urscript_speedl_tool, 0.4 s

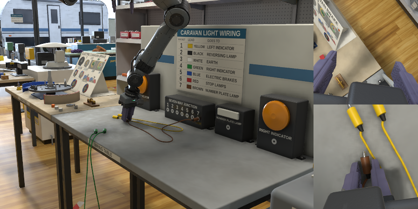R -140 407 1532, -21 95 24, 74 0 67, 20. L -197 -109 2043, 0 86 51, 98 10 -15, 94. Base. Camera 1229, 0 22 98, 100 -1 0

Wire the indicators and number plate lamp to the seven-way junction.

speedl(in_tool([0.000, -0.002, 0.015, 0.00, 0.00, 0.00]), a=5) # right
rq_move(200) # right
speedl(in_tool([0.000, 0.000, 0.000, 0.00, 0.00, 0.00]), a=5) # left
rq_move(0) # left
set_base([0.000, 0.000, 0.000])
